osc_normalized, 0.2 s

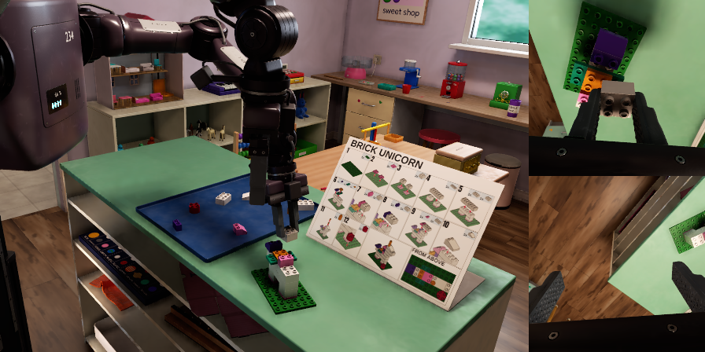R 488 -153 378, 0 0 -100, 0 100 0, 110. L 547 143 132, 17 -20 -97, 78 63 0, 30. Base. Camera 509 -782 644, -2 92 -38, 100 4 5

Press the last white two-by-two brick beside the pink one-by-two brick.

[0.000, -0.003, 0.000, 0.000, 0.000, 0.000, -1.00, 0.026, -0.256, -0.009, 0.005, 0.005, -0.184, 1.00, 0.000, 0.000, 0.000]
